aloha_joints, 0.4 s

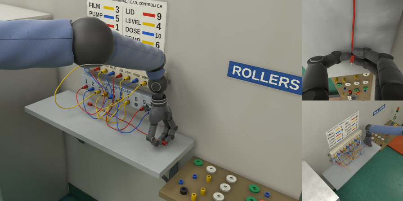R joints 93 34 -118 63 -68 6 122, 960 -439 6, 5 -12 -99, 100 -2 6, 5, tips 0 -16 159, 15 8 160, -15 14 159. Torso joints 726. Base. Camera 162 -1105 697, 66 61 -43, 70 -72 5
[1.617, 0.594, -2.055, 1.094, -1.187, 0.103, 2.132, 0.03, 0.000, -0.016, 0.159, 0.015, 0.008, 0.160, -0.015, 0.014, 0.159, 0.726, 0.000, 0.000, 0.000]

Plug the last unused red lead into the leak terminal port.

[1.658, 0.629, -2.063, 1.151, -1.190, 0.104, 2.024, 0.00, 0.000, -0.002, 0.151, 0.015, -0.003, 0.154, -0.015, 0.004, 0.154, 0.726, 0.000, 0.000, 0.000]
